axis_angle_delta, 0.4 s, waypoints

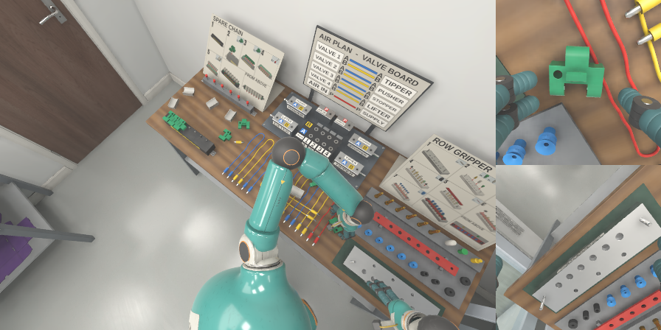R 372 11 1088, 0 0 -100, 0 100 0, 126, tips 0 -75 146, 12 74 147, -12 74 147. L 378 286 916, -1 -1 -100, -18 98 -1, 68, tips 0 43 145, 12 -42 147, -12 -42 146. Base. Camera 57 216 1905, 1 36 -93, 98 -18 -6

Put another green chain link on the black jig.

right position: 0.0 0.0 0.0
left position: -0.1 -0.2 -3.6; gripper: 6.8; thumb: 0.0 0.0 0.0; index: 0.0 -0.1 0.0; middle: 0.0 0.0 0.0
base: 0.0 0.0 0.0
